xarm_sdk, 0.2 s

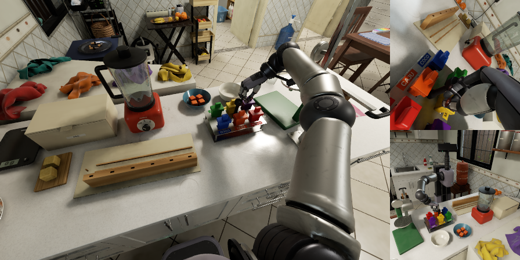R 548 -366 149, 1 0 -100, 16 99 0, 0, tips 13 33 105, 19 43 105, 4 43 104, -8 34 56. Base. Head -16 50. Camera 128 -25 562, 61 -18 -77, -28 -96 0
arm.set_servo_cartesian([548.1, -366.5, 149.4, 180.0, 0.6, 170.8])
arm.set_gripper_position(0)
arm.move_thumb(12.6, 32.6, 105.0)
arm.move_index(19.0, 42.8, 104.7)
arm.move_middle(4.5, 42.7, 104.4)
arm.move_ring(-8.5, 34.2, 55.5)
base.move(0.0, 0.0, 0.0)
head.move(-16.2, 50.4)

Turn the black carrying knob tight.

arm.set_servo_cartesian([545.8, -363.9, 148.5, 180.4, 0.5, 161.8])
arm.move_thumb(12.6, 37.6, 103.0)
arm.move_index(20.0, 42.8, 104.7)
arm.move_middle(5.5, 42.7, 104.4)
arm.move_ring(-8.5, 33.9, 55.3)
base.move(-0.1, -0.1, 0.0)
